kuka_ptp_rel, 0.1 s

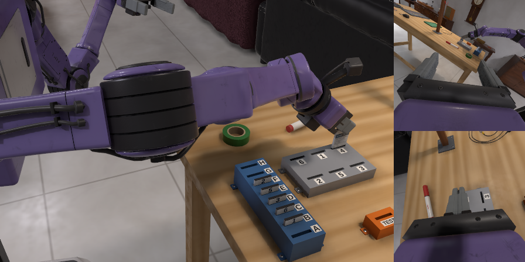R joints 106 21 59 74 -100 -39 -107, 738 -77 86, 73 20 -66, 21 -98 -6, 3. L joints 13 17 -122 107 42 143 -94, 410 437 166, 61 -79 -7, -76 -61 22, 94. Torso joints 661. Camera 330 -683 547, 14 80 -58, 99 -17 1

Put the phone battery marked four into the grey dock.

R: PTP_REL {A1 -0.18, A2 -0.42, A3 0.03, A4 -0.66, A5 1.34, A6 -0.47, A7 -1.10}
R: GRIP(0.0)
